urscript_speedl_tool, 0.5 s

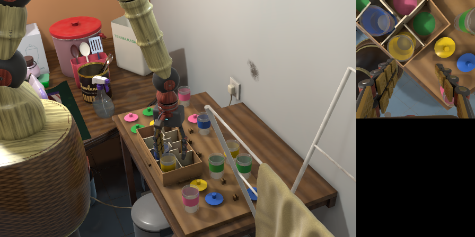R -69 918 1168, 0 100 0, 95 -1 -32, 69. Base. Camera 1085, -3 56 83, 100 5 0

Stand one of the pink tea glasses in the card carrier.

speedl(in_tool([-0.151, 0.152, 0.005, 0.01, 0.00, 0.90]), a=5)
rq_move(122)
set_base([0.000, 0.000, 0.000])
